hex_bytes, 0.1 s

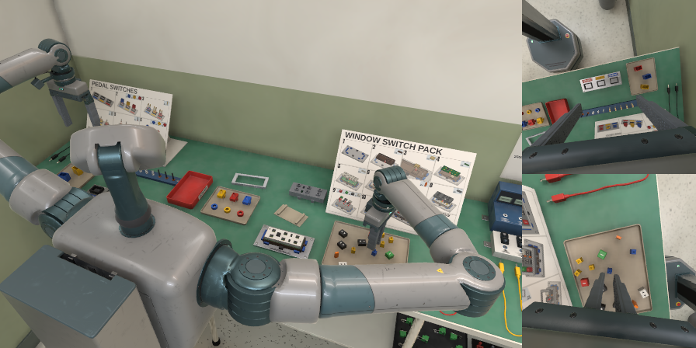R 329 936 772, 0 100 0, -66 0 -75, 20. L -625 691 1097, 0 100 0, -91 0 42, 128. Base. Camera 992, -2 64 77, 100 3 0

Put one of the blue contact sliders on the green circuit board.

8007FB8518017FF81ED73800800800800800800000800800800
